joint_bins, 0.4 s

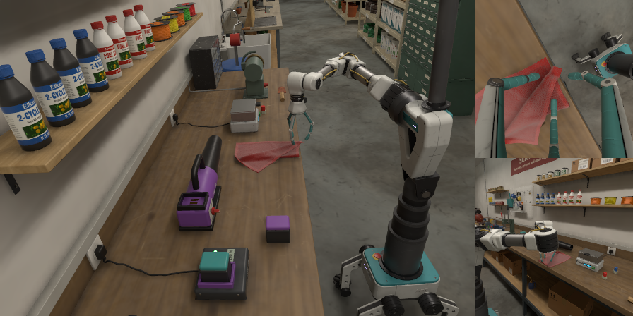R joints 127 76 -111 133 102 -92 -61, 440 -339 53, 0 0 -100, -44 90 0, 70, tips 0 -41 200, 36 21 200, -36 21 200. Torso joints 286. Base. Camera 665 1087 861, 5 -85 -53, -99 1 -10

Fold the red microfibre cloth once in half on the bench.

126 104 133 112 135 132 188 60 128 138 128 120 123 128 137 123 128 128 128 128 128
